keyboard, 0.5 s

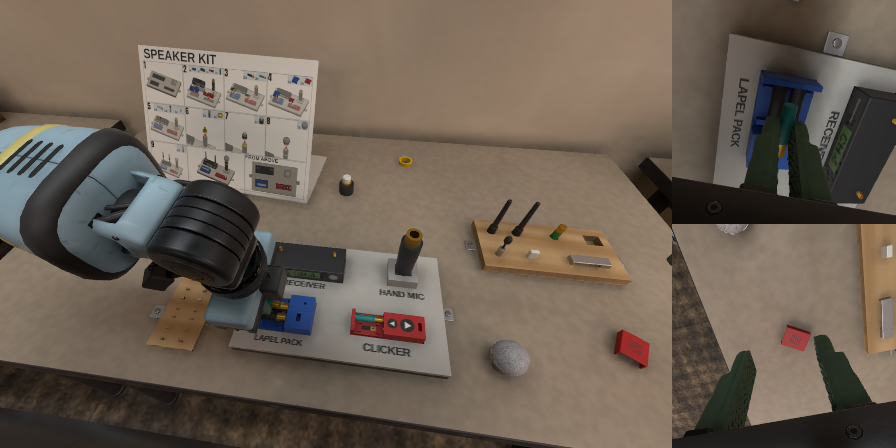R 395 270 158, 0 100 0, 12 0 99, 48. L -106 395 195, 2 98 18, 13 -18 97, 9. Base. Camera 481, 0 75 66, 100 0 0

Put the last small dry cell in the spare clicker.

L> d127 f11 s15 i8 l1 x9
